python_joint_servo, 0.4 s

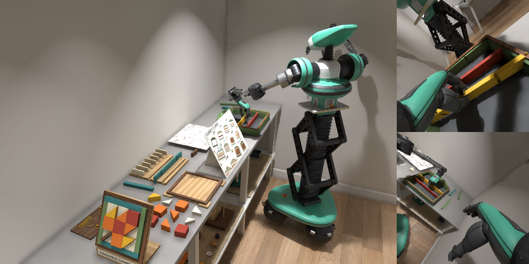R joints 77 56 -30 117 101 -99 8, 365 -177 527, -1 0 -100, 61 79 -1, 96, tips 15 -12 123, 21 106 124, 4 106 125, -13 107 122, -28 104 102. L joints 41 47 -45 55 88 -102 -136, 400 379 59, 0 -2 -100, 70 72 -2, 7, tips 16 -36 125, 24 -58 125, 7 -58 125, -10 -43 56, -22 -42 51. Torso joints 379. Base. Camera -1770 1501 1089, 85 -29 -43, -32 -95 0
right.servo_j([1.337, 0.986, -0.529, 2.045, 1.761, -1.736, 0.146])
right.gripper.move(0.096)
right.move_thumb(0.015, -0.012, 0.123)
right.move_index(0.021, 0.106, 0.124)
right.move_middle(0.004, 0.106, 0.125)
right.move_ring(-0.013, 0.107, 0.122)
right.move_little(-0.028, 0.104, 0.102)
left.servo_j([0.716, 0.812, -0.788, 0.966, 1.538, -1.786, -2.365])
left.gripper.move(0.007)
left.move_thumb(0.016, -0.036, 0.125)
left.move_index(0.024, -0.058, 0.125)
left.move_middle(0.007, -0.058, 0.125)
left.move_ring(-0.010, -0.043, 0.056)
left.move_little(-0.022, -0.042, 0.051)
torso.move(0.379)
base.move(0.000, 0.000, 0.000)

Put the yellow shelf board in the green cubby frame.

right.servo_j([1.339, 0.985, -0.529, 2.046, 1.761, -1.736, 0.148])
left.servo_j([0.711, 0.810, -0.790, 0.955, 1.535, -1.780, -2.377])
left.gripper.move(0.000)
left.move_thumb(0.016, -0.046, 0.122)
left.move_index(0.023, -0.052, 0.124)
left.move_middle(0.006, -0.055, 0.124)
left.move_ring(-0.010, -0.042, 0.056)
left.move_little(-0.021, -0.042, 0.051)
